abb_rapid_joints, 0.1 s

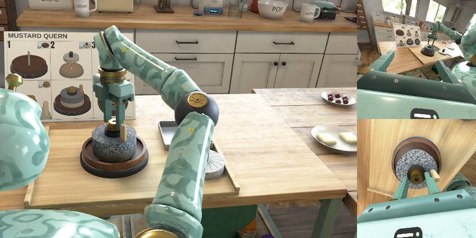R joints 141 27 -99 68 -115 130 49, 637 -196 991, 0 0 -100, -82 -57 0, 42. L joints 91 67 57 143 -96 133 3, 243 294 1133, 83 -55 -7, -55 -83 -4, 110. Torso joints 111. Base. Camera -244 -167 1457, 87 -20 -46, -20 -98 6
T_ROB_R: MoveAbsJ [140.7,27.0,-99.5,67.7,-114.9,130.0,49.1], vmax, fine, tool0;
T_ROB_R: g_MoveTo 42.1;
T_ROB_L: MoveAbsJ [91.5,66.8,56.7,142.9,-96.2,132.7,3.2], vmax, fine, tool0;
T_ROB_L: g_MoveTo 110.0;
Set_torso [111.1];
Set_base [0.0,0.0,0.0];

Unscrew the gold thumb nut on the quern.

T_ROB_R: MoveAbsJ [139.3,27.0,-96.7,66.9,-118.3,132.9,73.7], vmax, fine, tool0;
T_ROB_L: MoveAbsJ [91.6,67.0,56.5,142.8,-96.1,132.5,3.3], vmax, fine, tool0;
Set_torso [110.2];
Set_base [0.1,0.1,0.0];
